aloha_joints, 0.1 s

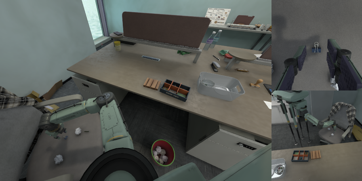R joints 6 75 -103 86 67 -62 -151, 684 395 590, 15 23 -96, 84 -54 1, 38. Torso joints 603. Base. Camera 231 -29 1334, 65 -25 -72, -36 -93 0
[0.110, 1.302, -1.796, 1.505, 1.169, -1.089, -2.643, 0.32, 0.603, 0.000, 0.000, 0.000]

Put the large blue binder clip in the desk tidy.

[0.106, 1.281, -1.806, 1.478, 1.168, -1.066, -2.683, 0.29, 0.603, 0.000, 0.000, 0.000]
